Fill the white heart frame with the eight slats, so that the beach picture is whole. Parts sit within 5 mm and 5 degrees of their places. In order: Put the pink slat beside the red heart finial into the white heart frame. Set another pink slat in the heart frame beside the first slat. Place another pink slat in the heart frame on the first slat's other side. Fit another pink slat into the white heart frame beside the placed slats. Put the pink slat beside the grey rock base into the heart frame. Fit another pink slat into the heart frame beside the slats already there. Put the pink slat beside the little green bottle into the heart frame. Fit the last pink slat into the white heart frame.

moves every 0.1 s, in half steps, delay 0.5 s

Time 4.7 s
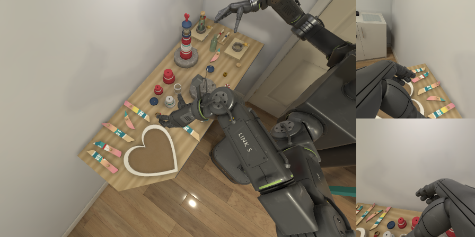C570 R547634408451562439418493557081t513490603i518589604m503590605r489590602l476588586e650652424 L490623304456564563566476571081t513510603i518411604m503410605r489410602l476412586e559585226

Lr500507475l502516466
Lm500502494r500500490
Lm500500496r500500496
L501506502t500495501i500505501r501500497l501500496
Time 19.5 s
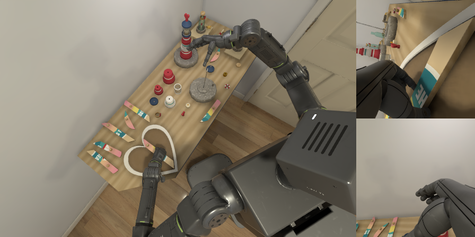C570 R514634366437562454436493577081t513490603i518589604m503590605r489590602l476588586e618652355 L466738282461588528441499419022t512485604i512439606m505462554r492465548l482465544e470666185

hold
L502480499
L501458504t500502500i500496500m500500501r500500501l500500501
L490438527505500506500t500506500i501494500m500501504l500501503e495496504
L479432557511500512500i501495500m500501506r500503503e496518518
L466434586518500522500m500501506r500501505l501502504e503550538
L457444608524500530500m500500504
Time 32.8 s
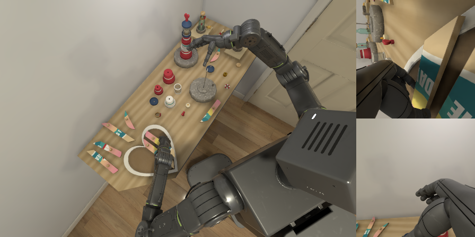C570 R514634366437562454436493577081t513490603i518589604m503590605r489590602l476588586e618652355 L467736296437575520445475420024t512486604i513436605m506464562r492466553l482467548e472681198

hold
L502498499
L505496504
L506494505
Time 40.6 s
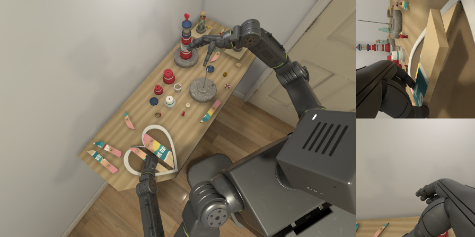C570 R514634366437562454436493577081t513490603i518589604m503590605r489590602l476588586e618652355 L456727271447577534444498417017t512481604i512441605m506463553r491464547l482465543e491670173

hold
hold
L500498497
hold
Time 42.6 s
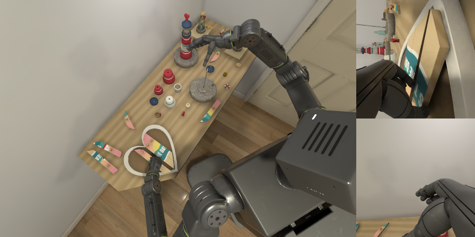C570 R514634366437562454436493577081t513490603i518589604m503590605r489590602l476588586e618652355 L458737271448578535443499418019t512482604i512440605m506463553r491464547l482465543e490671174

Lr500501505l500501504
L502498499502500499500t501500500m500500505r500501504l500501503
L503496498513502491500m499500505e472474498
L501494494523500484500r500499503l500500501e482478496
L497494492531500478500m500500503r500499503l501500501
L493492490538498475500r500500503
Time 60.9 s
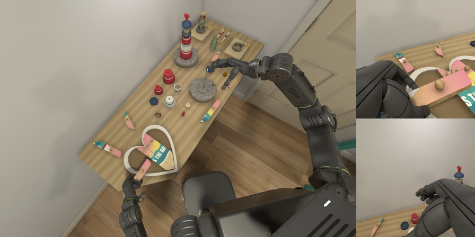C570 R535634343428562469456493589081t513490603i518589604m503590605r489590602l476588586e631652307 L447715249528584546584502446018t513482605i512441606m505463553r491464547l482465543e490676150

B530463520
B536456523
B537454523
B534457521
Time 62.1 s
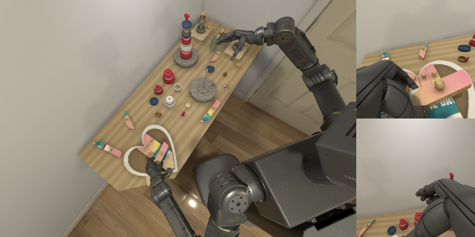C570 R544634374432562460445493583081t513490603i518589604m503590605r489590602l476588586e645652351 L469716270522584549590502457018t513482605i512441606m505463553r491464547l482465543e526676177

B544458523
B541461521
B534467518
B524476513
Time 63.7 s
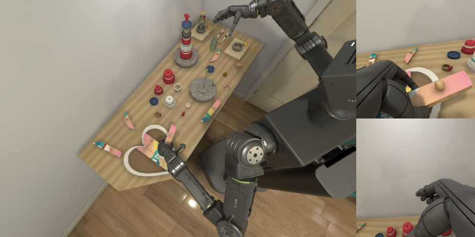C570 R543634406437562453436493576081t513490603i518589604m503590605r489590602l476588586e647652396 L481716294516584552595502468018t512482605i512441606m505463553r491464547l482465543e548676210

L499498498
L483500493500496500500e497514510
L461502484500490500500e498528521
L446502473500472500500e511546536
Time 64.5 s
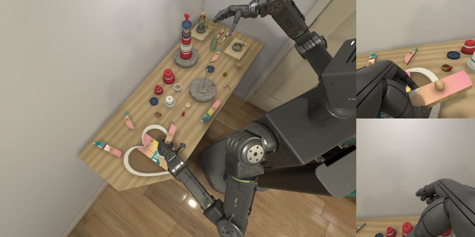C570 R543634406437562453436493576081t513490603i518589604m503590605r489590602l476588586e647652396 L479716294516584552595502469018t512482605i512441606m505463553r491464547l482465543e548678211

L438494451498420501500t502481495i503519494e497542547
L436500450498420501500t502479494i504521493e484536543
L438510449498420501500t502477493i503523492e483542555
L444526449498420501500e478540555
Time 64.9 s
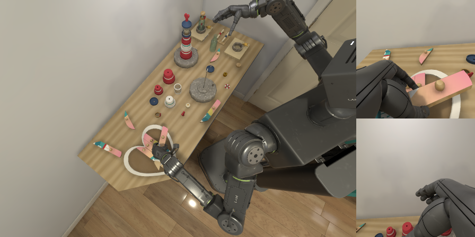C570 R543634406437562453436493576081t513490603i518589604m503590605r489590602l476588586e647652396 L471716290507584554599501486018t512482605i512441606m505463553r491464547l482465543e550684216

L449538453498420501500i503522493e473536554
L456546456498424501500e470532551
L462548461498430501500e472532557
L469550463498444501500
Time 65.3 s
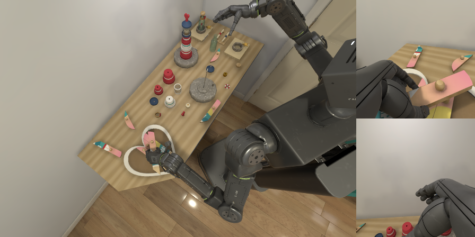C570 R543634406437562453436493576081t513490603i518589604m503590605r489590602l476588586e647652396 L460715283485584552596501527017t512482604i512441605m505463553r491464547l482465543e551691224

L476548470498458501500
L485536479498474501500
hold
Lt502481495i504519494
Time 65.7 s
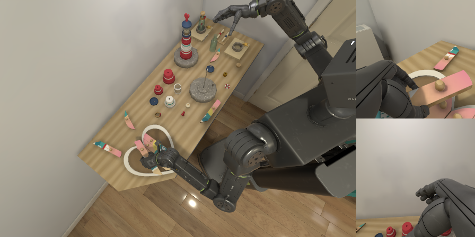C570 R543634406437562453436493576081t513490603i518589604m503590605r489590602l476588586e647652396 L451721275466585541577501564017t512481604i512441605m505463553r491464547l482465543e548697232

Lt501488497i502513497
Lt501490498i502511498
hold
L502500499
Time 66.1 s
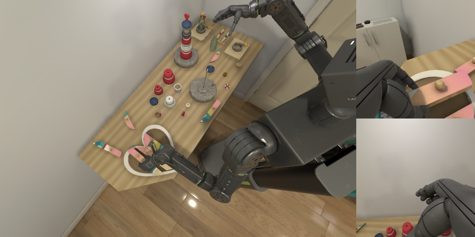C570 R543634406437562453436493576081t513490603i518589604m503590605r489590602l476588586e647652396 L446728270456585530558501581017t512481604i512441605m505463553r491464547l482465543e545701239

L502508499498498497500
L502518499495496494500
L500526500493496490500
L500530500493496490500
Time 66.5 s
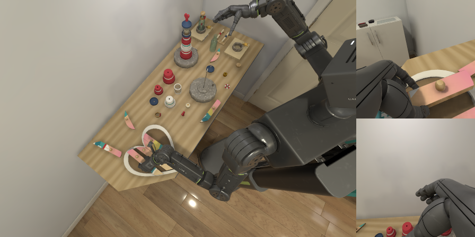C570 R543634406437562453436493576081t513490603i518589604m503590605r489590602l476588586e647652396 L445729269455585529556502583017t512482604i513441606m505463553r491464547l482465543e545701240

L500530500
L502528499t501491499i500508498
L502520499499498498500t500497500i500503500
Lt500501500i500499500
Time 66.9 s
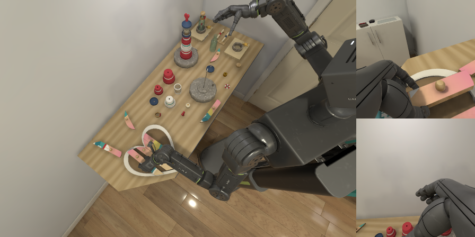C570 R543634406437562453436493576081t513490603i518589604m503590605r489590602l476588586e647652396 L445730269456586528555502583018t512482604i513441606m505463553r491464547l482465543e545701241

Lt500501500i501499500
Lt500502500i501498500
L502500499t500502500i500498500
Lt500504500i500496500
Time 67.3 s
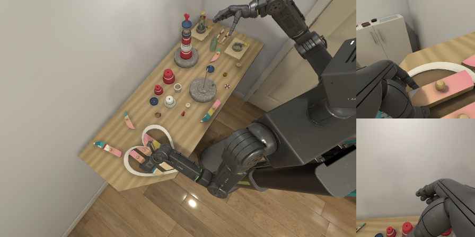C570 R543634406437562453436493576081t513490603i518589604m503590605r489590602l476588586e647652396 L445735269459588524554502584018t512482604i513441606m505463553r491464547l482465543e544702243

Lt500502500i500496500m500501502r500500501l500500501
Lm500500505r501503503l500500503
Li500499500m500500505r500502505l500501503
L502498499503500498500t500499500m500500505r500501503l501502505
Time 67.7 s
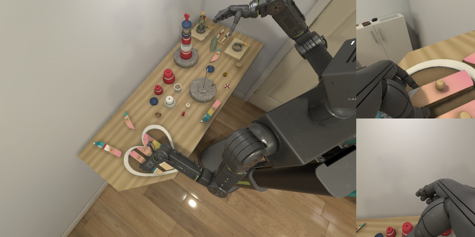C570 R543634406437562453436493576081t513490603i518589604m503590605r489590602l476588586e647652396 L445737269459588524554502584021t512484605i513439606m505463553r491464547l482465543e544702244

L500496497515500489500m500500505r500500502l501502503e489494488
L498492494527500483500r500499503l500501502
L496490491538500475500m500500503l500500501
L497490492540500473500r500499503l500500501
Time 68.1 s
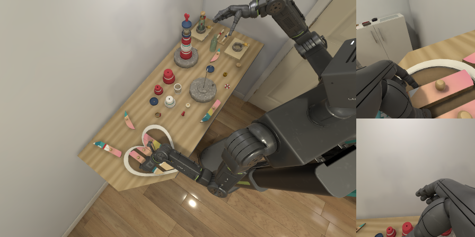C570 R543634406437562453436493576081t513490603i518589604m503590605r489590602l476588586e647652396 L445737269459588524554502584025t512487605i513435606m505463555r491465548l481465544e544702244

L502492499532500479500r500500502
L507496510l501500501
L512498516
L514500519r500501501
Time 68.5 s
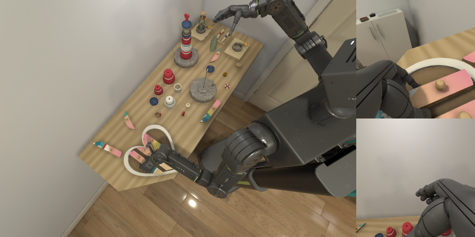C570 R543634406437562453436493576081t513490603i518589604m503590605r489590602l476588586e647652396 L445737269463588529553495584024t512486605i513435606m505463561r492466552l482467548e543702242

L514500519
L516500518
hold
Li499501499
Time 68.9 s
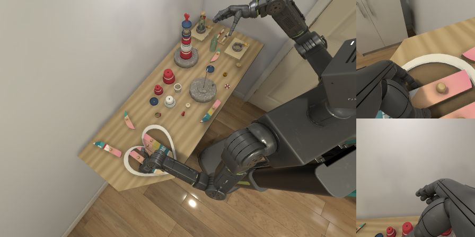C570 R543634406437562453436493576081t513490603i518589604m503590605r489590602l476588586e647652396 L446736270473585545551473582024t512486605i513435606m505463562r492466555l482467549e540701241

L502498499i499502499
L498496494
L497494492i500501500
L498496494
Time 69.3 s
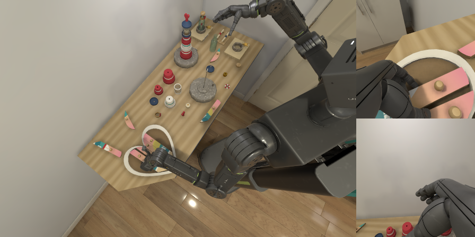C570 R543634406437562453436493576081t513490603i518589604m503590605r489590602l476588586e647652396 L448736273474585545551473581025t512486605i513434606m505463562r492466556l482467550e541702243

hold
hold
hold
Rm500499500
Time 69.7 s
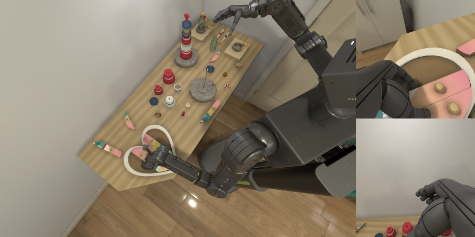C570 R543634406437562453436493576081t513490603i518589604m503590605r489590602l476588586e647652396 L448736273474585545551473581024t512486605i512436605m505463562r492466556l482467550e541702243

Ri498500500m500487500r500493501l500499501
Ri497500500m500460488r500468497l501483506
Ri496500500m501453471r501447476l505456499
Ri497500500m502463460r502453458l506447476
Ri498500500m502483468r502475460l504463460
Rr500495476
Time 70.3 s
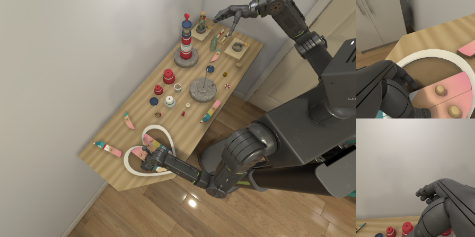C570 R543634406437562453436493576081t513490603i518589604m503589605r489590602l476588586e647652396 L447735273474585545551473581024t512486605i512436605m505463562r492466556l482467550e541702243

Rr500499493l500500484
Rr500500495l500501495
Rm500500499r501500498 L502488499
L502470499e490494490
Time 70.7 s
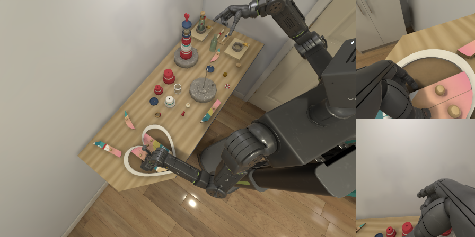C570 R543634406437562453436493576062t513490603i514589604m505539573r491535573l482537577e647652396 L447735273474585545551473581024t512486605i512436605m505463562r492466556l482467550e541702243

Rr500500499 L502454496506502508500
L503444493512506523500e526486464
L503444488522512541500e557486459
L504448482530518555500e582482456
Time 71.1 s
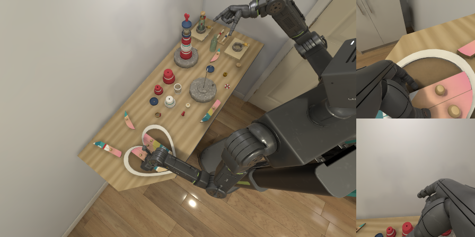C570 R543634406437562453436493576061t513489603i513589604m505537563r491534557l482533551e647652396 L448735273474585545551473581024t512486605i512436605m505463562r492466556l482467550e541702243

L504454472533524563500e589476453
L502454462530530565500e581462441
L501450450518534559500e554444421
L498444442498536546500e522426405
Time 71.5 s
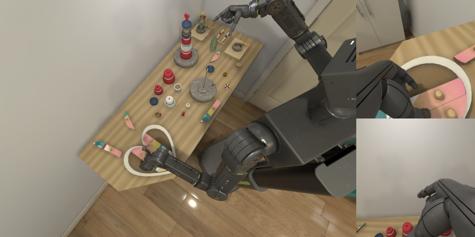C570 R543634406437562453436493576061t513489603i513589604m505537562r492534556l482533551e647652396 L447729272469582548554473580024t512486605i512436605m505463562r492466556l482467550e542701240

L498444447481530528500
L497450458470520510500
L498462474473510500500
L499476486
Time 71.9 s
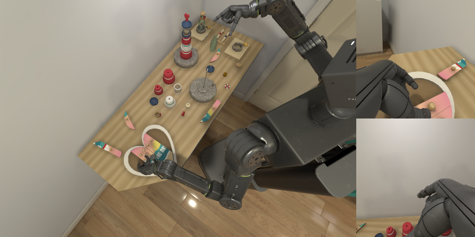C570 R544634406437562453436493576061t513489603i513589604m505537562r491534556l482533551e647652396 L447721269454561565571481567024t512486605i512436605m505463562r492466556l482467550e554697233

L503488493490500497500
hold
hold
hold
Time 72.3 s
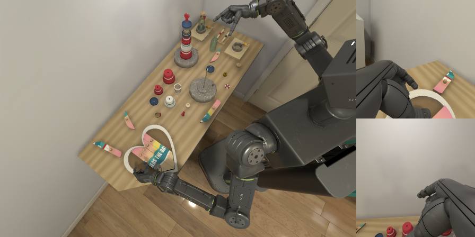C570 R543634406437562453436493576061t513489603i513589604m505537562r491534556l482533551e647652396 L446712261456561566583499556024t512486605i512436605m505463562r492466556l482467550e555685218

hold
B498503499
B493513496
L500500497 B486527491
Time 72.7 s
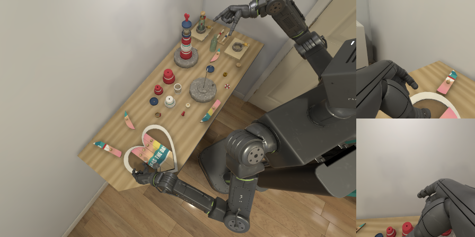C570 R543634406437562453436493576061t513489603i513589604m505537562r491534556l482533551e647652396 L446711260457565563583500556024t512486605i512436605m505463562r492466556l482467550e554684216

B480540487
B475549484
B473554483
B473554482
B476549484
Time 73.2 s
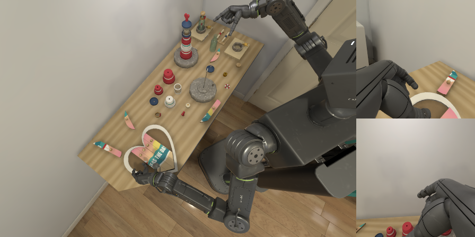C570 R543634405437562453436493577061t513489603i513589604m505537562r491534556l482533551e645652391 L445710260457565563583501555024t512486605i512436605m505463562r492466556l482467550e551684212

B480539487
B486527492
B493513496
B496509497
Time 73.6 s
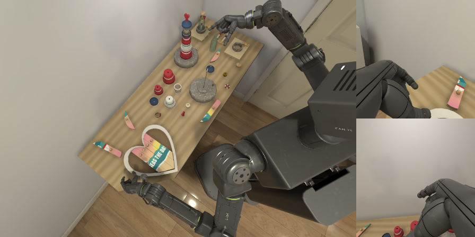C570 R536634390435563456439492579061t513489603i513589604m505537562r491534556l482533551e638652375 L432711248460564565585500552024t512486605i512436605m505463562r492466556l482467550e538684200

B492517494
B485532489
B479545485
B476553483
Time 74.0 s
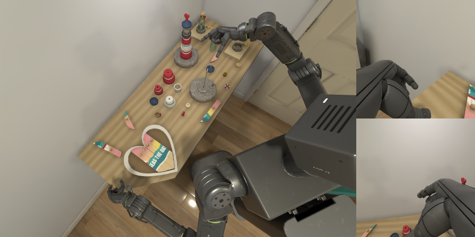C570 R528634377434563459442493581061t513489603i513589604m505537562r491534556l482533551e631652358 L419711239463564567587500549024t512486605i512436605m505463562r492466556l482467550e524684188

B475555482
B476552482
B479545484
B485534489
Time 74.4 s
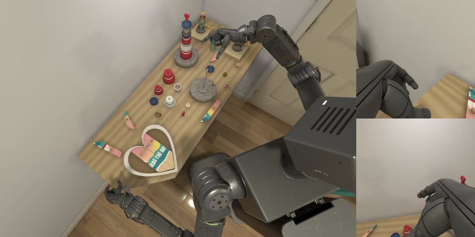C570 R528635375432562459444493582061t513489603i513589604m505537562r491534556l482533551e628652352 L416710239463565567588501547024t512486605i512436605m505463562r492466556l482467550e518684182

B491520494
B496509497
L505496504 B494512496
B489524492
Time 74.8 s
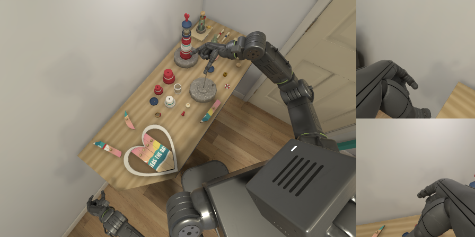C570 R515633356431563464448492585061t513489603i513589604m505537562r491534556l482533551e616652331 L397712227468564569590500543024t512486605i512436605m505463562r492466556l482467550e498684168

B483539487
B478550484
B475556483
B475556483
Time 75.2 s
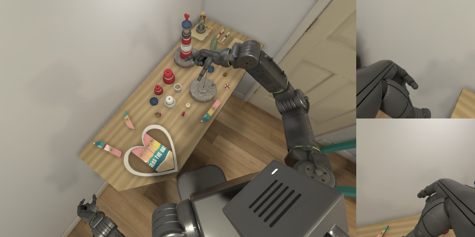C570 R510634350430563465450493586061t513489603i513589604m505537562r491534556l482533551e611652322 L389711223469564570591500541024t512486605i512436605m505463562r492466556l482467550e489684162

B478551484
B482542487
B488529491
B494514496
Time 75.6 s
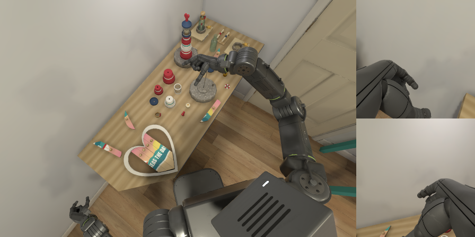C570 R505634342429562467453493588061t513489603i513589604m505537562r491534556l482533551e603652311 L380710219471565571593500538024t512486605i512436605m505463562r492466556l482467550e475684154

hold
hold
hold
hold
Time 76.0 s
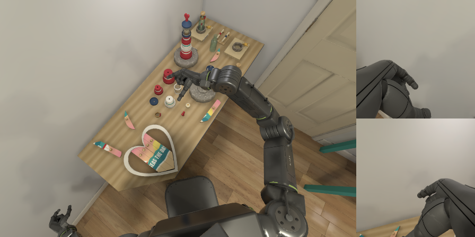C570 R491634328428563471457493590061t513489603i513589604m505537562r491534556l482533551e590652293 L361711211475564572594500533024t512486605i512436605m505463562r492466556l482467550e455684142

hold
hold
hold
hold
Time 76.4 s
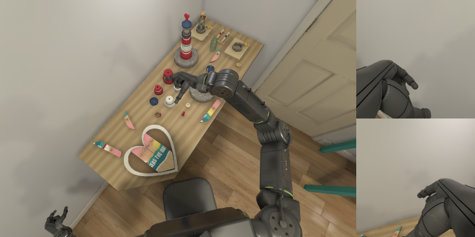C570 R491634327427562471458493590061t513489603i513589604m505537562r491534556l482533551e588652290 L359711210475565572594500533024t512486605i512436605m505463562r492466556l482467550e452684140

R523518501t500502501i500498501
R541538502501504502500t500507501i500493501
R560568508505516504500t500512501i500489501
R572590514510528503500t500512501i500489501
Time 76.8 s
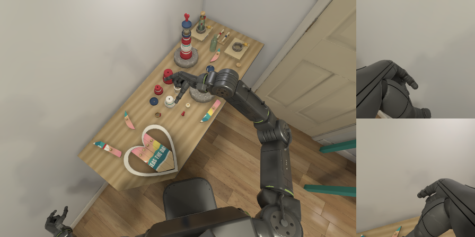C570 R490634326428563471457493590061t513489603i513589604m505537562r491534556l482533551e587652290 L358711210475564572594500533024t512486605i512436605m505463562r492466556l482467550e452684140

R580610521512544503500i500487500
R582620525511556502500i500487500
R584624523511564502500t500503498i500489500
R585622522513566501500t500507499i500489500
